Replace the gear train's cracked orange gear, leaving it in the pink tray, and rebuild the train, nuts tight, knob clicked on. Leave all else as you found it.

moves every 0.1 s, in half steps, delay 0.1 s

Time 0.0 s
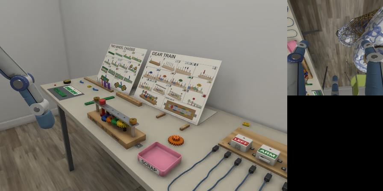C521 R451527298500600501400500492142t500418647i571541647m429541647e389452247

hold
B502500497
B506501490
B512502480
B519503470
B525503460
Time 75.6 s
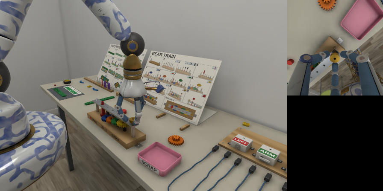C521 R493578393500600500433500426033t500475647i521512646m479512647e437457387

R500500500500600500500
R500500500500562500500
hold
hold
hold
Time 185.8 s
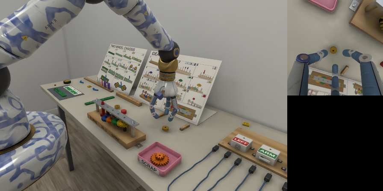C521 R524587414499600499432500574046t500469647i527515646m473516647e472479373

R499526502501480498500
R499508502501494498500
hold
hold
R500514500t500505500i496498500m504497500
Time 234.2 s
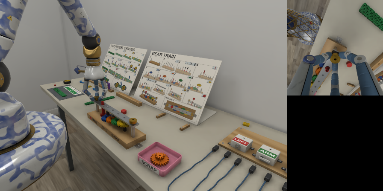C521 R449578444500600500583500555022t500482646i516510646m483509646e428457392

R497502501498610499500
R497502501498610499500
R497502501500610500500
R500502500501610498500
R500502500498610499500
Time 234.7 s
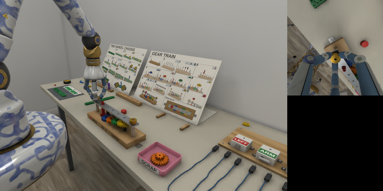C521 R449578444499600500590501456022t500482646i517510646m484509646e421457395

R500502500498610499500
R500502500498610499500
R500502500501610498500
R500502500501610498500
R501502498498610499500
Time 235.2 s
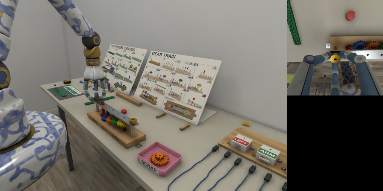C521 R448578444500600500518500402022t500482646i517509646m484509646e414458399

R501502498498602499500e462514521
R501502498500564500500
R501502498500522500500
R501502498
hold
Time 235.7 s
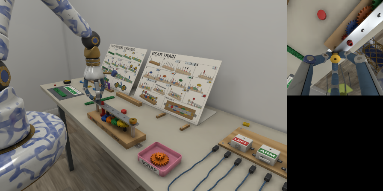C521 R449578444500600501441500419022t500482646i517509646m484509646e407460402

Rt500508496i491493495m508495496
R501500498t500503499i497498499m503498499e492504505
R501500498500494500500t500499500i501500500m499500500e487504506
R501498498500480500500t500499500i501501500m499500500e491502504
R501498498498464499500t500498500i501501500m499501500
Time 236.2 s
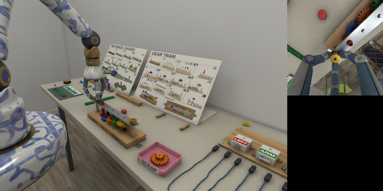C521 R448578444500600501444500417025t500480647i518510647m482510647e406461402

R500498500498434499500t500498500i502501500m498501500
R500500500499406502500t500497500i503501500m497502500
R500500500501396503500m498501500
R500500500502394501500i501500500m499501500
R500498500500392500500
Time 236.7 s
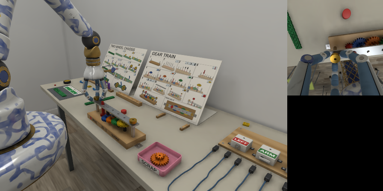C521 R449578444500600500516500401032t500477647i521511647m480511647e410459400

R500498500500392500500t500499500i500501500
R500500500499392502500m499501500
R499500497501394503500
R500498500501394503500
R500498500502394501500
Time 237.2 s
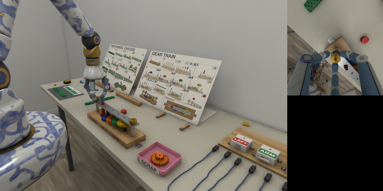C521 R448578444500600500592500462033t500475647i521512647m479512647e417458397

R500500500500392500500
R501500498500392500500
R500500500499392502500
R500500500499394502500
R500500500501394503500
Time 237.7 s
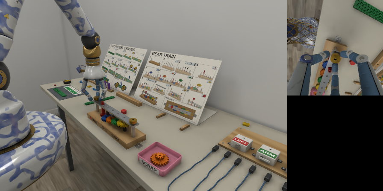C521 R449578444500600500581500559033t500475647i521512647m479512647e424457394

R500500500502392501500
R500500500500392500500
R500498500500392500500
R500498500499394502500
R500500500499394502500
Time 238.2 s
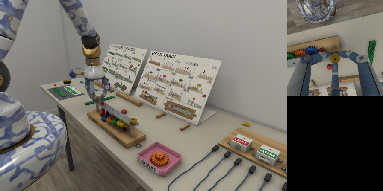C521 R449578444500600500492500600033t500475647i521512647m479512647e430457391

R500500500502392501500
R500500500502392501500
R500500500500394500500
R500500500500394500500
R500498500502392501500
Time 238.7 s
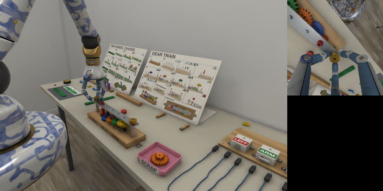C521 R449578444500600500416500554033t500475647i521512647m479512647e437458388

R501498498502392501500
R500500500500392500500
R498500499500394500500
R498500499500394500500
R500500500502392501500
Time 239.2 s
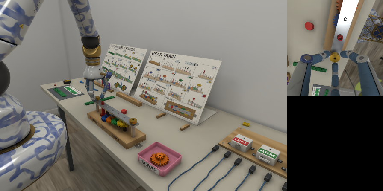C521 R448578444500600500415500448033t500475647i521512647m479512647e445460385

R500500500502392501500
R500498500500400500500
R500500500500440500500
R502500501500480500500
R500500500
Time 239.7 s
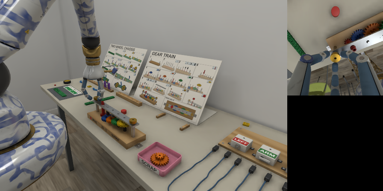C521 R448578444500600500476500403033t500475647i521512647m479512647e453464382

hold
Rt500504500i498498500m503499500
Rt500506500i496497500m505497500
Rt500506500i496497500
Rt500503500i495498500m505497500
Rt500504498i496498498m503498498
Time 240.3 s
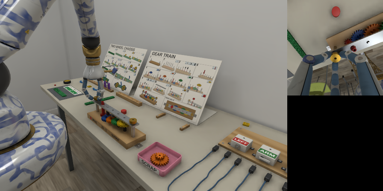C521 R449578444500600500477500403025t500480648i519511647m483510647e453464382

Rt500508496i491495495m507496496
Rt500511495i488493493m510494494
Rt500509496i490494495m508496496
R498498499500506500500
R498498499500546500500
R498500499500588500500t500509496i489494495m508495496
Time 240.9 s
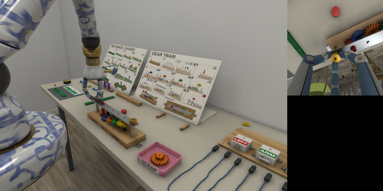C521 R449578444500600500475500403023t500481647i518510646m485509646e453464382

R499498497500606500500t500510495i487494494m509493495
R499498497500610500500t500512495i485494493m510493494
R498500499497610501500
R498500499497612501500i487494494
R498498499500612500500t500512495
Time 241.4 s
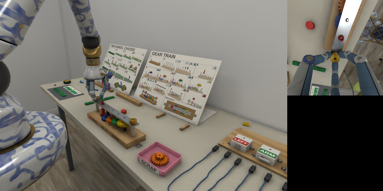C521 R449578444500600500407500463022t500481647i517509646m485509645e445460385

R498498499500610500500
R498500499498610499500
R498500499498612499500
R498498499500612500500
R498498499500610500500
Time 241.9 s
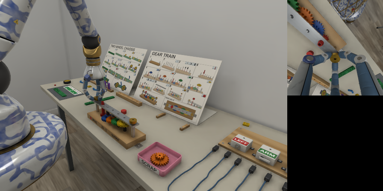C521 R449578444500600500422500562022t500481647i517509646m484509645e437458388

R498500499498610499500
R497500501500610500500
R497500501500610500500
R498500499500612500500
R498500499500612500500
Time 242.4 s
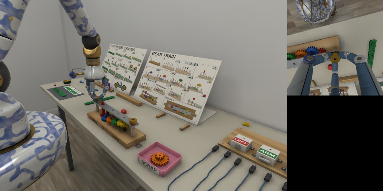C521 R449578444500600500514500599022t500481646i517509646m484509646e430457391

R498498499500610500500
R500500500500610500500
R500500500498610499500m512491494
R500498500498610499500
R500500500500610500500
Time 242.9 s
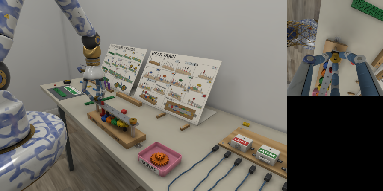C521 R449578444500600500588500547022t500482646i517510646m484510646e423457394

R500500500501610498500
R500500500499610497500
R500500500498610499500i487494493m511492494
R501500498500610500500
R499498497501610498500
